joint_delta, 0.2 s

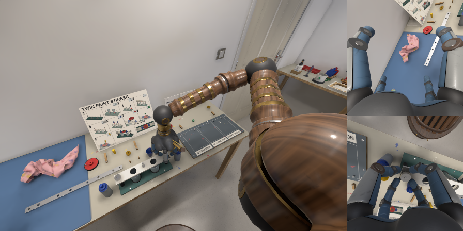R joints 53 97 -110 134 83 -71 18, 472 -194 115, -3 0 -100, 45 89 -1, 38, tips 0 -29 179, 30 0 179, -1 29 178, -31 -5 179. L joints 105 53 -65 115 -80 79 -119, 555 536 309, 66 -53 -54, -56 -82 12, 195, tips 0 110 179, 110 0 179, 0 -110 179, -110 0 179. Torso joints 339. Base. Camera 107 -39 770, 64 -35 -68, -48 -88 0

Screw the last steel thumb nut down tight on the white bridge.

R494509494497507511260501t500500500i500500500m501501501r502505499 L500500500499500500499500m500500500r500500500 T501 B500500500
